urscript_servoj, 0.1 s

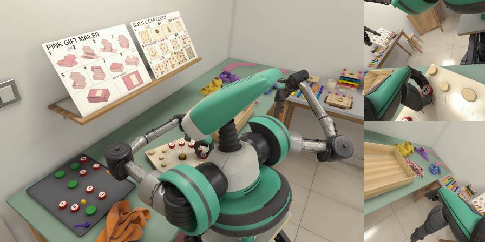R joints 125 138 -67 125 -101 96 -151, 223 -587 207, 1 2 -100, 65 -76 -1, 96, tips 15 -12 123, 21 106 124, 4 106 125, -13 107 122, -28 104 102. L joints 102 10 -88 99 112 -64 -45, 340 -156 49, -1 1 -100, 62 79 0, 23, tips 15 -26 124, 24 -66 126, 6 -64 124, -10 -43 56, -22 -42 51. Torso joints 131. Base. Camera -239 528 824, 61 -57 -55, -68 -73 1
servoj([2.1869, 2.4141, -1.1669, 2.1870, -1.7571, 1.6698, -2.6308]) # right
rq_move(0) # right
set_thumb([0.015, -0.012, 0.123]) # right
set_index([0.021, 0.106, 0.124]) # right
set_middle([0.004, 0.106, 0.125]) # right
set_ring([-0.013, 0.107, 0.122]) # right
set_little([-0.028, 0.104, 0.102]) # right
servoj([1.7846, 0.1750, -1.5333, 1.7289, 1.9503, -1.1240, -0.7772]) # left
rq_move(193) # left
set_thumb([0.015, -0.026, 0.124]) # left
set_index([0.024, -0.066, 0.126]) # left
set_middle([0.006, -0.064, 0.124]) # left
set_ring([-0.010, -0.043, 0.056]) # left
set_little([-0.022, -0.042, 0.051]) # left
set_torso([0.131])
set_base([0.000, 0.000, 0.0000])

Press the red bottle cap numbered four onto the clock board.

servoj([2.1875, 2.4153, -1.1654, 2.1885, -1.7562, 1.6708, -2.6309]) # right
servoj([1.8099, 0.1829, -1.5109, 1.7440, 1.9565, -1.1334, -0.7306]) # left
rq_move(190) # left
set_index([0.024, -0.066, 0.125]) # left
set_little([-0.021, -0.041, 0.052]) # left
set_base([0.000, 0.000, 0.0002])
